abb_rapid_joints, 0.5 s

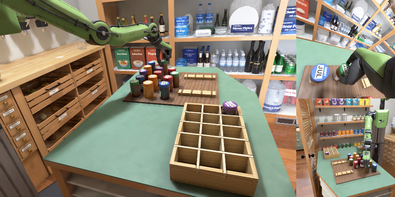R joints 50 5 41 -54 5, 736 -218 982, 0 0 -100, 99 -14 0, 23, tips 15 20 124, 14 73 125, 6 44 69, -10 40 61. Torso joints 858. Base. Camera -72 -881 1293, 62 63 -46, 68 -73 -8
MoveAbsJ [49.6,4.8,40.8,-53.5,5.4], vmax, fine, tool0;
g_MoveTo 22.8;
Set_thumb [15.1,20.3,124.3];
Set_index [14.4,72.7,125.3];
Set_middle [6.4,43.6,69.2];
Set_ring [-10.1,40.4,61.0];
Set_torso [858.4];
Set_base [0.0,0.0,0.0];

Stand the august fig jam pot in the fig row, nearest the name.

MoveAbsJ [46.1,7.6,61.9,-71.3,8.7], vmax, fine, tool0;
g_MoveTo 8.2;
Set_thumb [16.3,38.1,120.3];
Set_index [17.4,54.7,121.3];
Set_middle [6.4,43.6,64.4];
Set_ring [-10.1,41.7,56.2];
